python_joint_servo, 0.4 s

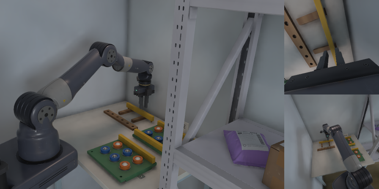R joints 5 71 35 0 74 -76, 709 -61 876, 0 0 -100, 94 -33 0, 23. Torso joints 515. Base. Camera -501 -753 1481, 81 47 -36, 52 -85 5
arm.servo_j([0.094, 1.233, 0.605, -0.003, 1.300, -1.329])
arm.gripper.move(0.023)
torso.move(0.515)
base.move(0.000, 0.000, 0.000)

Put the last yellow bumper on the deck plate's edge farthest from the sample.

arm.servo_j([0.069, 1.261, 0.563, -0.002, 1.314, -1.305])
arm.gripper.move(0.028)
